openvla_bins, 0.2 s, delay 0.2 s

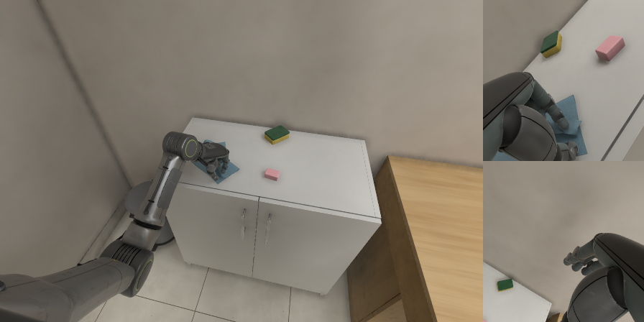R 178 -469 305, 0 71 70, 22 -69 69, 114, tips 18 -13 147, 25 124 148, 5 125 149, -15 125 145, -33 123 122. L -80 45 882, 3 68 73, -60 60 -53, 9, tips 18 -36 148, 18 -75 149, 8 -52 87, -12 -49 77, -26 -46 71. Head 13 45. Camera 681, 0 -71 -71

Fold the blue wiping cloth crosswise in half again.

128 128 128 128 128 128 255 128 128 128 128 128 128 128 128 128 128 128 128 128 128 128 123 131 122 121 124 132 30 128 130 128 128 127 128 128 128 128 128 128 128 128 128 128 128 128
